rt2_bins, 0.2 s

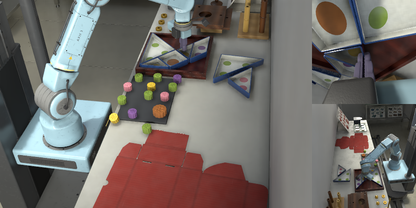R 467 334 37, 1 1 -100, -70 71 0, 2. Camera 694 -1077 942, -19 75 -64, 98 20 -6

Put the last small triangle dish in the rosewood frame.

0 128 128 128 128 128 128 207
